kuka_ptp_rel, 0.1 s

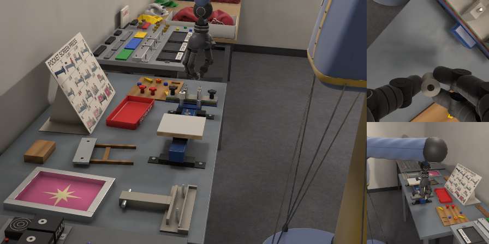R joints 97 44 -111 126 -74 -6 131, 588 -200 139, 1 1 -100, 77 64 1, 11, tips 0 -17 177, 15 16 178, -15 16 178. Torso joints 776. Base. Camera 476 1714 801, 8 -90 -42, -99 -11 5

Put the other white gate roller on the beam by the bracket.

PTP_REL {A1 0.51, A2 -2.86, A3 -0.25, A4 0.06, A5 0.62, A6 0.36, A7 2.81}
GRIP(0.0)
SET_torso({t1 2.6})
